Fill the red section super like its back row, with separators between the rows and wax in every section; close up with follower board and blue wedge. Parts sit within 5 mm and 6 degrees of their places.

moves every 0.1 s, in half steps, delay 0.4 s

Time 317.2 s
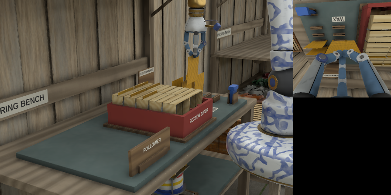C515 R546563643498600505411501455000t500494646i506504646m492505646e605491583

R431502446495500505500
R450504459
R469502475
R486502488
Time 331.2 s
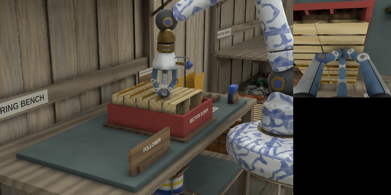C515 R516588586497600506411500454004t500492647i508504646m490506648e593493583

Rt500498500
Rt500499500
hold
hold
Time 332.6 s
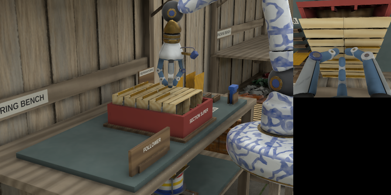C515 R523582602498600505411500454018t500483647i515508646m486508646e599492581

R545498599498500498500
R545498599
R545498599500500498500
R545500599
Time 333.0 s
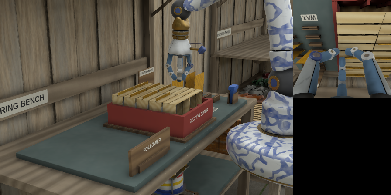C515 R532582623498600504412500453018t500483647i515508646m486508646e601492584

R543498600500498498500e506516554
R545498599
R545498599500500498500
R545500599
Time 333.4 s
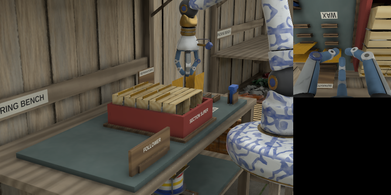C515 R541581644499600503412500453018t500483647i515508646m486508646e602493591

R545502597500500498500
R542506592
R534516575
R522526553
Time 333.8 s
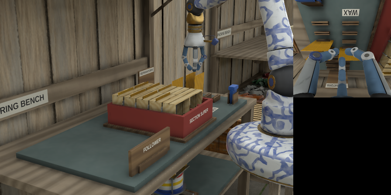C515 R551581665500600501412500452018t500483647i515508646m486508646e603497603

R511518526
R504506509
hold
hold
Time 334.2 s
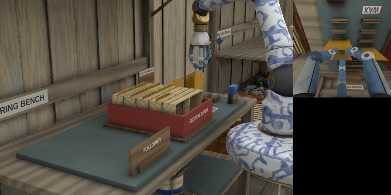C515 R558583682500600501412500452018t500483647i515508646m486508646e603503615

R498506500
R498512500
R498516500
R498516500498500500500
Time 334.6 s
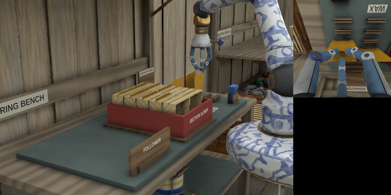C515 R559585684500600501412501452018t500483647i515508646m486508646e603505617

R500518500
R500520500t500503500i498499500m502499500
R500516500t500505500i496498500m504498500
R500512500t500505500
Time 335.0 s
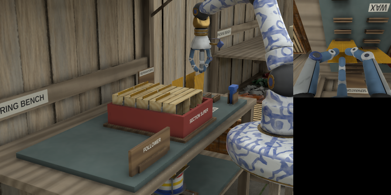C515 R559588684500600501412501452018t500483647i515508646m486508646e603505618

R500506500t500505500i496498500m504498500
Rt500505500i496498500m504498500
Rt500505500i496498500m504498500
Rt500505500i496498500m504497500
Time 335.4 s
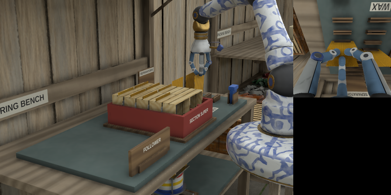C515 R559591685500600500412500452012t500487647i513507646m488507647e602506619

Rt500499500i496498500m500500499
Rt500499499i495497500m500500499
Rt500505498i497498498m506496497
Rt500509496i493496495m510494495
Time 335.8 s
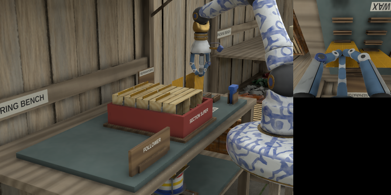C515 R559592684500600500412500452004t500491647i509505647m491506647e602506619

Rt500512495i490494492m514492493
Rt500510495
Ri490494493
hold
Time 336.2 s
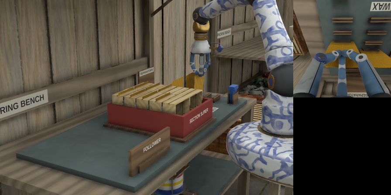C515 R559592684500600500412500452002t500492647i507503647m491505647e602506619

R500496500
R500476498
R499454492
R490446469500502500500
R482446444
R472448424502502500500
R469448412502502502500
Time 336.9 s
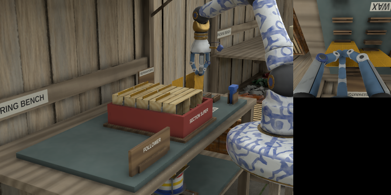C515 R559590685500600501412500452000t500493647i506503646m492505647e603506619

R466448407
R466448407500502502500
R466450407500502502500
R466450407500502502500
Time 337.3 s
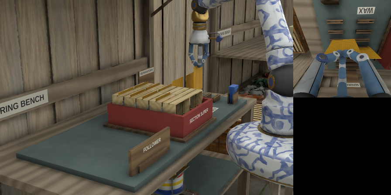C515 R555579674500600502412501453000t500494647i507503646m492505647e603500609

R466452405m512491492
R464458405500502502500
R457472402496500503500
R453484401494500503500
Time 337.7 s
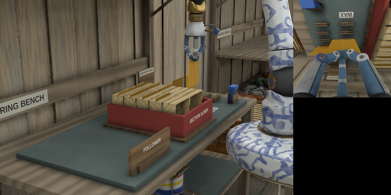C515 R548568655499600504411500454000t500494647i507503646m492505647e604493593

R450494404493500503500
R452496405493500503500
R461500420494500503500
R471504442496500503500
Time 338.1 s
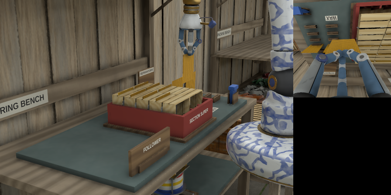C515 R541560635497600504411499455000t500493647i507503646m492505647e605491581

R481504465
R491500483
hold
R500500500
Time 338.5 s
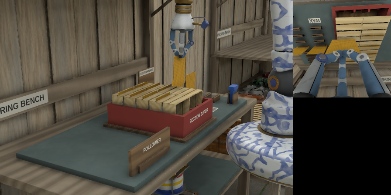C515 R532559617496600501411496455000t500493647i507503646m492505647e605490576

hold
hold
hold
R502502500
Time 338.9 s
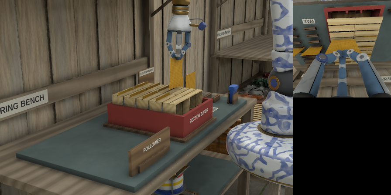C515 R529559610495600499411495455000t500493647i507503646m492505647e605490576

R506506497502502498500
R507508495
R503508495
R500508500
R498508502
R502508502
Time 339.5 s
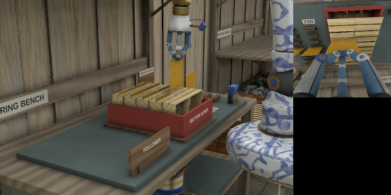C515 R529560610495600500410496456000t500493647i507503646m492505647e605490575

R504508501
R505506505
R504506509
R501506506
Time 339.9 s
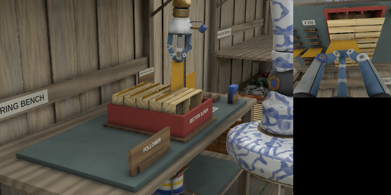C515 R530562610496600500410496456000t500493647i507503646m492505647e605490575

R500508500502502498500
R497508496
R497508494504500497500
hold
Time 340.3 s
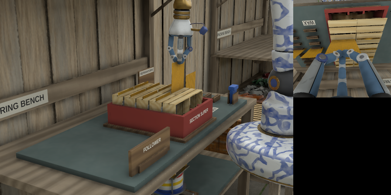C515 R530563611496600500410496456000t500493647i507503646m492505647e606490575

hold
hold
R497516494504500499500m512490492
R494534491507500497500
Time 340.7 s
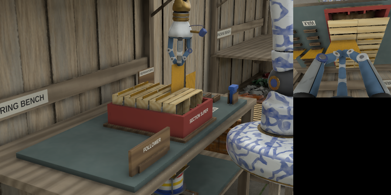C515 R530565611497600501410498457000t500493647i507503646m492505647e605490576

R495552493
R498562498
R500568500
R500564502
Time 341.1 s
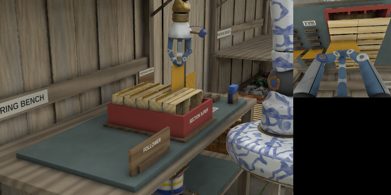C515 R530567610498600503410499457000t500493647i507503646m492505647e605490576

R500552502
R502534500t500507497i492496495m509493494
R502516500t500502499i497499498m503497498
Rt500499500i501500500m499500500
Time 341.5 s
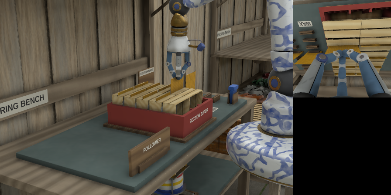C515 R529579609499600505410502457000t500493647i507503646m492505647e602491579

R498500500t500499500i501501500m499500500
Rt500498500i501501500m499501500
Rt500498499i502501499m499501499
Rt500494499i505503500m496502499
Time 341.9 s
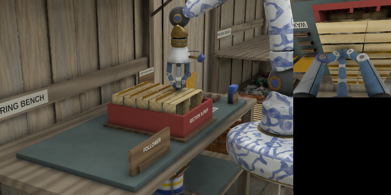C515 R530587609499600505410502457000t500493647i507503646m492505647e600491582

hold
Ri503502501m498501500
hold
hold
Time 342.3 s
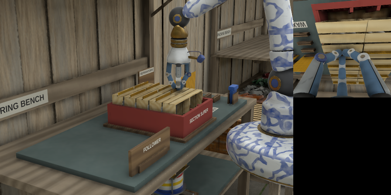C515 R529587609499600505410502457005t500491647i509504646m490506648e600492582

hold
R501480506t500498501i502502500m498501500
R502464520500498500500
R506466552t500498500e504502520
R507482584498498498500
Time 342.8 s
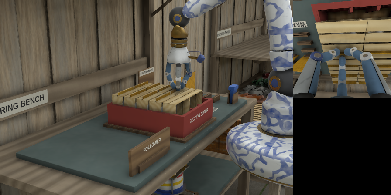C515 R529587609499600505410501457014t500485646i513507647m487508647e600492582

R508492606498496498500
R509498612498496498500
R509500612498496498500
R509500614
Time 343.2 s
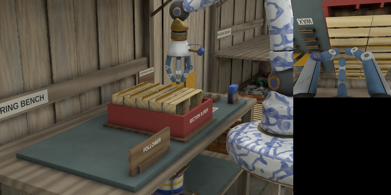C515 R530581616499600505410501456018t500483647i515509647m485509647e601491583

R511502612498498498500
R510506606498498498500
R507520584
R505528558502498500500
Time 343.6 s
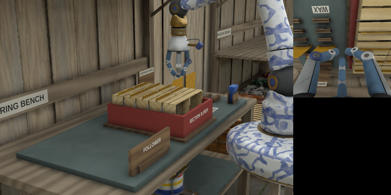C515 R531581640500600502412501453019t500483646i515509647m485509647e599495596

R502520530
R500508510
hold
hold
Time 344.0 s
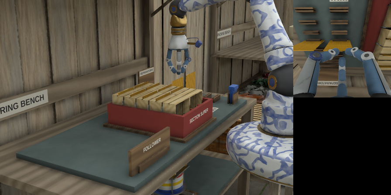C515 R533583658501600500412501452019t500483646i515509647m485509647e596502610

hold
R500506500
R502512500
R502514500498502502500
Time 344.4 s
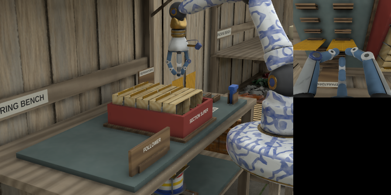C515 R533585662501600501413501451019t500483646i515509647m485509647e595504612

R502514500
R500518500
R500520500t500502500i497498500m503498500
R500516500t500505500i495497500m505497500
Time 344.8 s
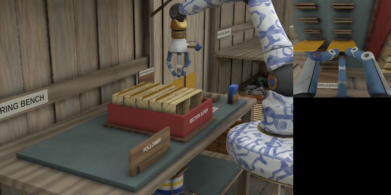C515 R533587662501600501413501451019t500483646i515509647m485509647e595504613

R500512500
Rt500505500i495497500m505497500
Rt500505500i495497500m505497500
Rt500505500i495497500m505497500
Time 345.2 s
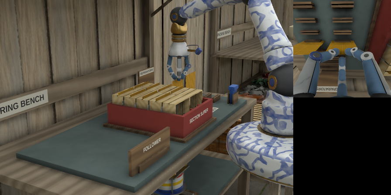C515 R533591662500600500412500452016t500484646i514508647m486508647e595504613

Rt500501500i494497499m501499499
Rt500503498i495498497m506497496
Rt500506496i492496494m510494493
Rt500508495i489494492m513493492
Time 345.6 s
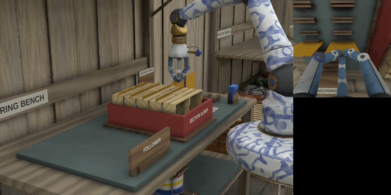C515 R533592662500600500412500452004t500490647i509505647m491505648e595504614

hold
hold
R502474500i490495494
R505450493
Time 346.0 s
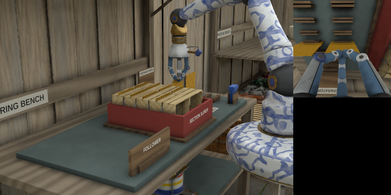C515 R533592662500600500412500452001t500492646i507503646m492504647e595504614

R519438472
R534436451502502500500
R546436432502502502500
R553436423502502502500
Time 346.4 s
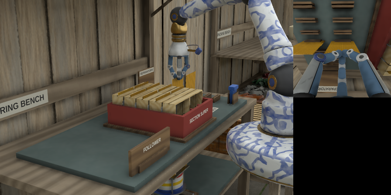C515 R533590662500600500412500452000t500492645i506503646m492504646e595504613

R556436420
R554436421500504500500
R545440414500504500500
R530446409500502502500
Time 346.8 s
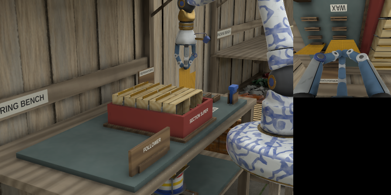C515 R541576651499600502412500453000t500492645i506503646m492504646e601496601

R496466403498502502500
R465484399496502501500
R447496400494502501500
R444498398e499502474
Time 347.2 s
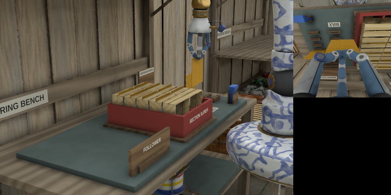C515 R551564636498600504411500455000t500492645i506503646m492504646e608490576

R444498396494500501500e498502478
R442500397494502503500
R443500399
R445498402496500503500i490496494m512493493
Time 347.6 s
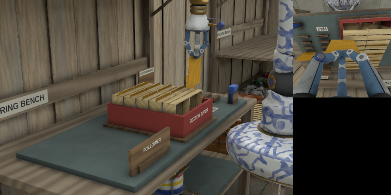C515 R544560613496600503410498456000t500492645i506503646m492504646e611490562

R452500417496500503500
R464504438
R479504463
R488502482
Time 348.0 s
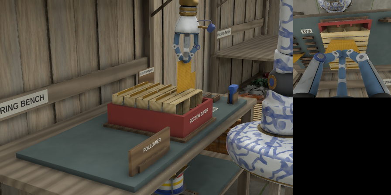C515 R533559592496600501410497457000t500492645i506503646m492504646e610490559

hold
R498500500498500500500
R500500500
hold
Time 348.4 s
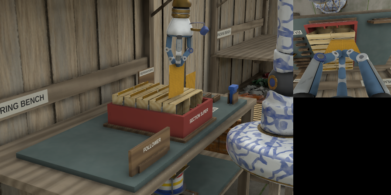C515 R527560581495600500410496457000t500492645i506503646m492504646e609490562

hold
R502502500500498500500
R504506497498496500500
R503510495498494500500
R502510498
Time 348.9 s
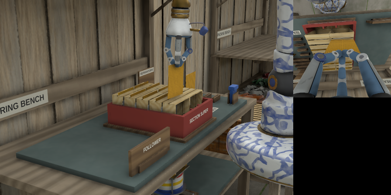C515 R526560580495600499410495457000t500492645i506503646m492504646e609490563

R500508500500498500500
R500508500
R502508500
R503506504
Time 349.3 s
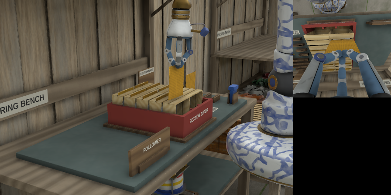C515 R527561580495600498410495456000t500492645i506503646m492504646e609490562

R503504507
R503504507t500506497i490497495
R503508504
R500510500502500500500
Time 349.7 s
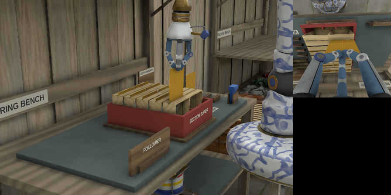C515 R527563580495600498411495454000t500492645i506503646m492504646e609490562

R497508496
R497506494504500497500
hold
hold
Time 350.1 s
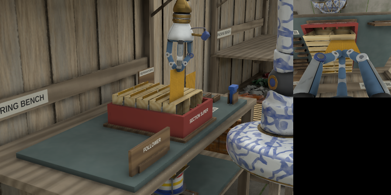C515 R528564581495600498411495454000t500492645i506503646m492504646e609490562

hold
R497516496504498499500
R495534493507498497500
R495550493
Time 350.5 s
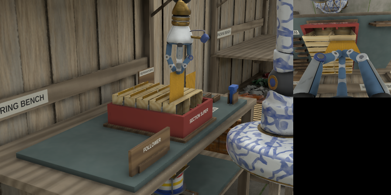C515 R527566580496600500411497454000t500492645i506503646m492504646e608490564

R498562498
R500568500
R500566500
R500550500500500500500
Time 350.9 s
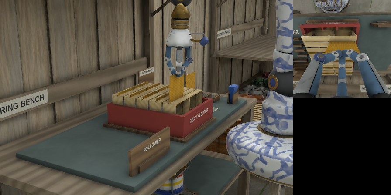C515 R527569579497600503411499453000t500492645i506503646m492504646e607490566

R500532500t500505498i492498496m510494494
R500516500t500502499i497499498m503498498
Rt500499500i501500500m499500500
Rt500499500i501501500m499501500
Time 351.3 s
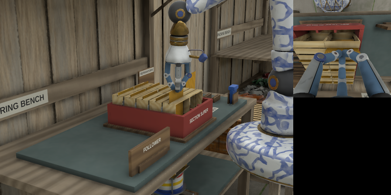C515 R527583579498600504411500454000t500492645i506503646m492504646e604490574

Rt500498500i502501500m499501500
Rt500497500i502502500m499501500
Rt500497500i503502500m498501500
hold
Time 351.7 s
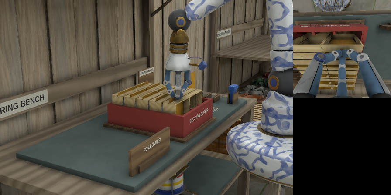C515 R527588579498600504411500454002t500491646i507503646m491505647e602491577

Ri503502500
Rt500499500
hold
Rt500499501
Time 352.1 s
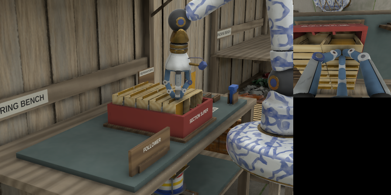C515 R527588579498600504411500454007t500489646i509504646m490506647e602491577

hold
Ri500501500
hold
R500496500t500498500i502501501m498501500
R501482508t500497500i503501501m497502500
R506468519
R512470553i501501500
R520482584500500498500
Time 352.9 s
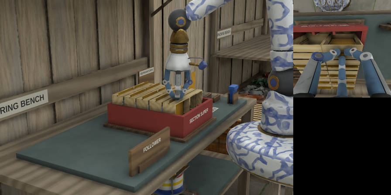C515 R527588579498600504411500454012t500486647i512507646m488507647e602491577

R523494603
R524498609
R524498609
R525498611500498498500e501506551
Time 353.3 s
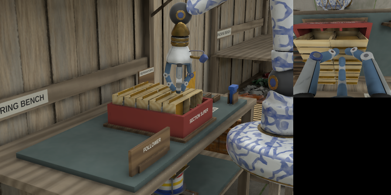C515 R528583584498600504411500454018t500483647i515508647m485508647e604490573

R524500609e503508560
R523498612
R524498609
R524498609
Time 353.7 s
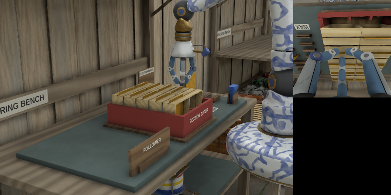C515 R533582609499600503412500453018t500483647i515508647m485509647e605490578

R523498612500500498500
R522500610
R525500611
R525498611502498500500
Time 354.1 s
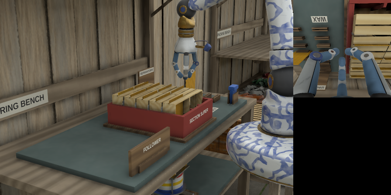C515 R537581630499600502412500453018t500483647i515508647m485509647e605492591

R524498609
R522500610e501542571
R522502608502500498500
R521506604
